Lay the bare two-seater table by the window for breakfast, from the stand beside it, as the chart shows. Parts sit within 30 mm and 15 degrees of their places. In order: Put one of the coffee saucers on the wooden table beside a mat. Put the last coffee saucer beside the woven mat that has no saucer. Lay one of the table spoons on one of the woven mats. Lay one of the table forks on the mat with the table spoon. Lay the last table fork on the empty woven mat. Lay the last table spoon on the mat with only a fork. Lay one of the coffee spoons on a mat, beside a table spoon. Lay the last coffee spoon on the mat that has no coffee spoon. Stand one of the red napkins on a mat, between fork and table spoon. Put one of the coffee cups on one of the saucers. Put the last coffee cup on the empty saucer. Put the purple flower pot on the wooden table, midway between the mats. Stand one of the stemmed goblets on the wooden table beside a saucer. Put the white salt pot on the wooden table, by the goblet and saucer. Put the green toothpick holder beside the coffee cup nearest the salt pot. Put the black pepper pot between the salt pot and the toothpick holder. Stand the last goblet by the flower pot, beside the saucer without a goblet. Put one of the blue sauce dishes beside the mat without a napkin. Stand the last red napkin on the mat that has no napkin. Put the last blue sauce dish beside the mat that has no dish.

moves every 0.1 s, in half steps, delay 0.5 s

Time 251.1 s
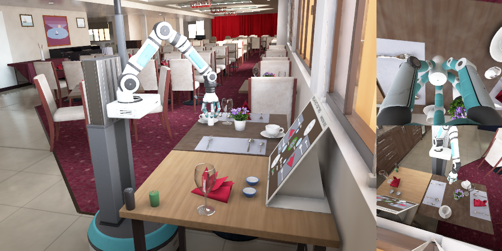C517 R535630731500600499590501543034t500473647i523492646m514518647r485520647l474491647e467498705

R508544519
R501536506
R497522500
hold
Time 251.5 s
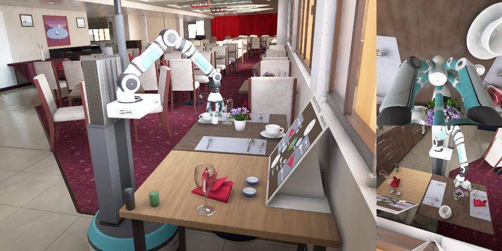C517 R542634748500600499590501543034t500473647i523492646m514518647r485520647l474491647e472507712

hold
hold
hold
hold
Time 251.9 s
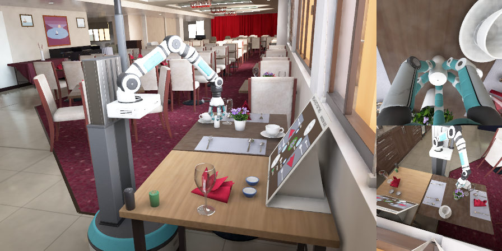C517 R545645754500600499590500543034t500473647i523492646m514518647r485520647l474491647e477515717

R498496496
R497496495
Rt501512494i489504495m489484490l516504492
hold
R498498499
hold
